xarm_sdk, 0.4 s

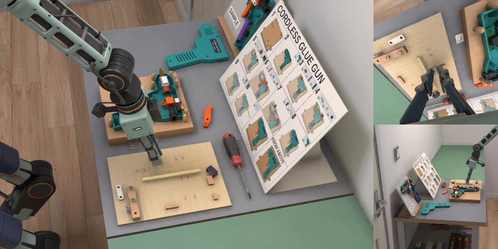R 481 -213 879, 26 -3 -96, 11 99 0, 15. Base. Camera 338 -1027 1880, 17 66 -73, 97 -23 3
arm.set_servo_cartesian([480.9, -212.6, 878.8, 180.0, 15.2, 173.8])
arm.set_gripper_position(95)
base.move(0.0, 0.0, 0.0)

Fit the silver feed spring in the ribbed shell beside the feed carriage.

arm.set_servo_cartesian([501.4, -158.6, 926.6, 179.7, 14.9, 199.9])
arm.set_gripper_position(61)
base.move(0.1, 0.1, 0.0)
